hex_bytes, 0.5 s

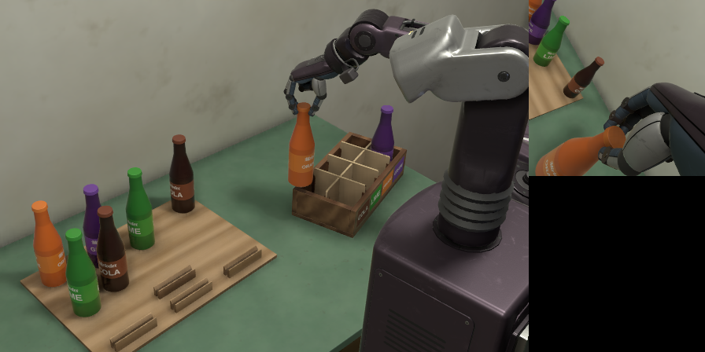R 82 652 1142, -5 100 6, -92 -7 39, 15, tips 13 25 104, 21 52 105, 5 53 105, -8 35 47, -18 35 43. Base. Camera 915, 1 58 82, 100 -1 0

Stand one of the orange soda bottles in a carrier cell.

3494A17F08068156AAFE8800800800800800800800800800800800800800800800800800800
